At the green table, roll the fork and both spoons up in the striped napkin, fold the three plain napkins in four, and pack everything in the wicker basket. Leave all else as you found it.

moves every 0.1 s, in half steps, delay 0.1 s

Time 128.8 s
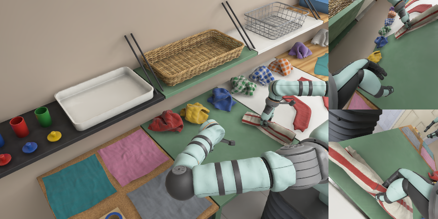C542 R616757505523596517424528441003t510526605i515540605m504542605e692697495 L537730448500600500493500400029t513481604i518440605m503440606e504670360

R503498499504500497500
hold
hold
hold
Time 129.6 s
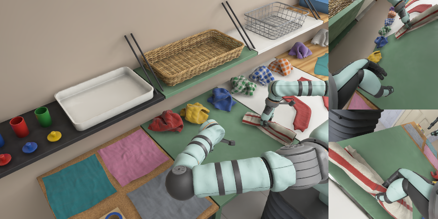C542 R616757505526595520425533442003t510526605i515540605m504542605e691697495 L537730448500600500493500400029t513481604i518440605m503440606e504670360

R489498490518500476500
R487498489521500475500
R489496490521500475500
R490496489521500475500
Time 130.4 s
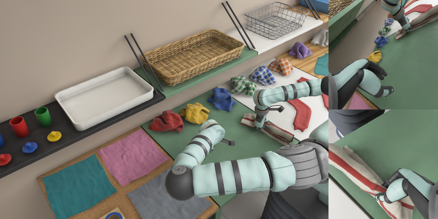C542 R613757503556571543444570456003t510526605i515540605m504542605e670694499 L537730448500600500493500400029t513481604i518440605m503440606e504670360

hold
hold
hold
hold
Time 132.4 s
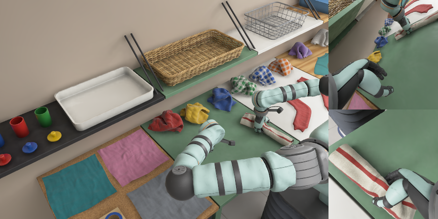C542 R613756503557570544445572457035t513515605i518564605m504561604e670694499 L537730448500600500493500400029t513481604i518440605m503440606e504670360

Rm500509501
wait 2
R496496494t500498500i500503500m500512501
R488488488496500503500i500504500m500513501e491506496
R477478482495500506500i500502500m500511501
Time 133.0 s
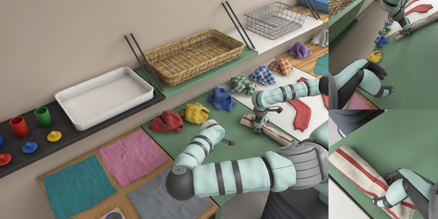C542 R612756502556570543444571457039t512514605i518565605m504566605e670694499 L537730448500600500493500400029t513481604i518440605m503440606e504670360

R473470478494500508500i500499500m500506501
R476464482491508514500i500499500m500496500
R478464490490518520500m500492500
R483468494488522521500
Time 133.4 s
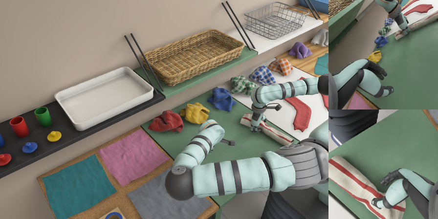C542 R605749498551579535434562457043t512513605i518566605m504570606e669693499 L537730448500600500493500400029t513481604i518440605m503440606e504670360

R487472496488522521500
R487474500489524519500
R488474501490524520500
R488476501492526521500
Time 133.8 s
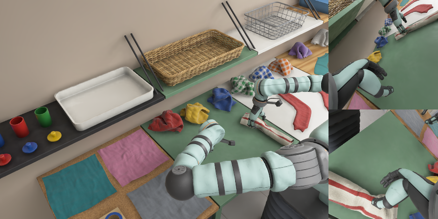C542 R602744497544587521421549464041t512513605i518566605m504566606e672692500 L537730448500600500493500400029t513481604i518440605m503440606e504670360

R487478505493526519500
R487480505496526518500
R487480505498528517500
R485480508498530517500
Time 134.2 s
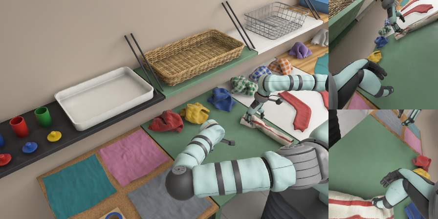C542 R598740498534594509409535480041t512513605i518566605m504566606e676692500 L537730448500600500493500400029t513481604i518440605m503440606e504670360

R484482510498530517500
R486484511498528517500
R485484513498528517500
R485486513499526515500
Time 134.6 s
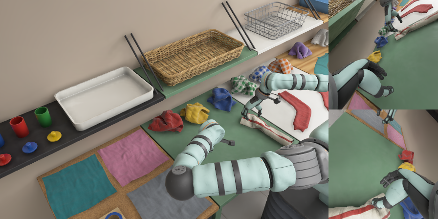C542 R593736500521598500402521503041t512513605i518566605m504566606e680694499 L537730448500600500493500400029t513481604i518440605m503440606e504670360

R489488510500522513500
R492492507500514509500
R496494505500508504500
R499496502501504503500
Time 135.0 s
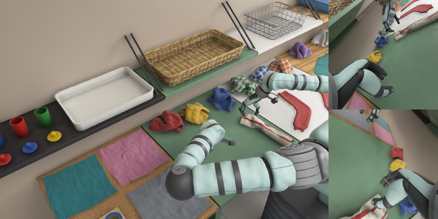C542 R591735502515599498402515515041t512513605i518566605m504566606e681695498 L537730448500600500493500400029t513481604i518440605m503440606e504670360

hold
hold
R505496498499502502500 L502498505t500502500i500498500m500498499
R509494500e506508496 L501502516502498501500
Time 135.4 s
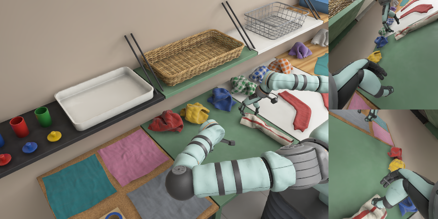C542 R591735502513599498402513516041t512513605i518566605m504566606e681695498 L537730449500600500492500400029t513482604i518440605m503440606e504670360

R514494502501504503500 L503504530502494501500i500499500
R519492502503506504500 L502508546502490501500
R523488502502506505500 L503510557504488500500
R528488502501506507500 L505512563506488501500
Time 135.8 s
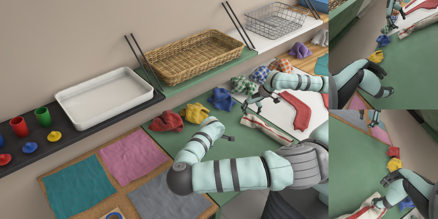C542 R594734503511599498403511520041t512513605i518566605m504566606e684696497 L538732457500600501498501400032t513483604i518438605m503438605e505674366

R529490501501508507500 L504512564506488501500
R529490501502508505500 L504512566504488500500
R527490500502508505500 L504514566504488500500
R524488501501508507500 L504514566505486503500
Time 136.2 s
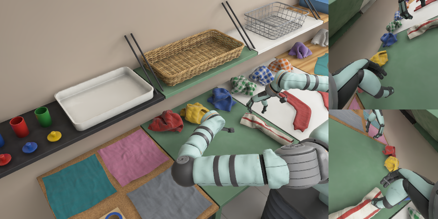C542 R600732503506600499403506525041t512513605i518566605m504566606e692695496 L538736472500600504507504400032t513483604i518438605m503438605e508681378

R523490498501508507500 L504512566505486503500
R524490496502508505500 L504512566506488501500
R524490496503510504500 L504514564506488501500
R522490495501510503500 L506514565505486503500
